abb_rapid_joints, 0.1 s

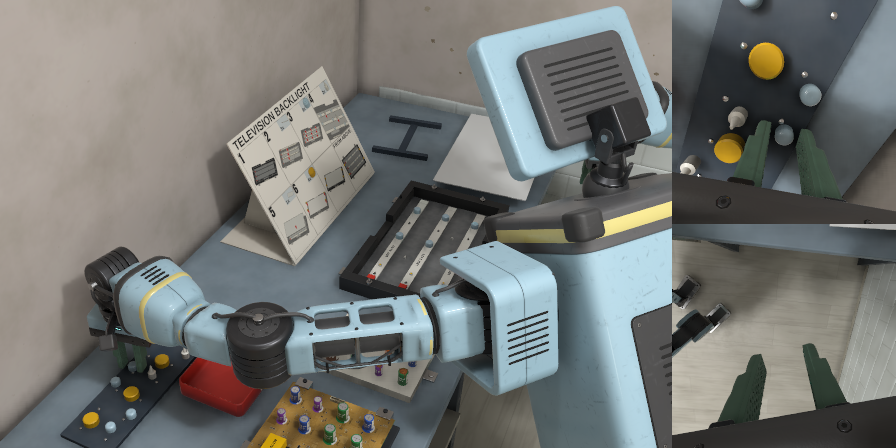R joints 113 55 -59 122 -85 112 8, 439 -261 143, 1 0 -100, 85 -52 1, 36. L joints 107 79 -72 53 87 -88 -65, 440 737 25, 1 1 -100, 63 78 1, 26. Torso joints 286. Base. Camera -576 804 1025, 74 -34 -59, -42 -91 1
T_ROB_R: MoveAbsJ [113.2,54.7,-59.0,121.7,-84.7,111.9,7.6], vmax, fine, tool0;
T_ROB_R: g_MoveTo 35.9;
T_ROB_L: MoveAbsJ [107.5,78.6,-72.3,52.8,86.7,-87.9,-65.1], vmax, fine, tool0;
T_ROB_L: g_MoveTo 26.0;
Set_torso [285.7];
Set_base [0.0,0.0,0.0];

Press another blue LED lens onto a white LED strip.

T_ROB_L: g_MoveTo 0.0;
